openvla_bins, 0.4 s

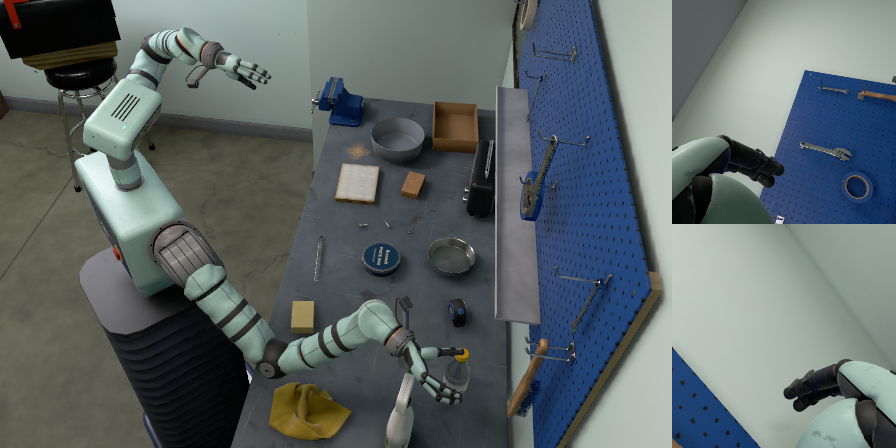R 239 292 1197, 98 18 -8, -18 72 -67, 81, tips 13 -10 103, 18 89 104, 4 89 105. L -187 -341 1483, 80 47 37, -40 -3 91, 81, tips 13 10 103, 18 -89 104, 3 -90 105. Camera 1537, -1 -69 -73

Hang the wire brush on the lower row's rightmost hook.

done
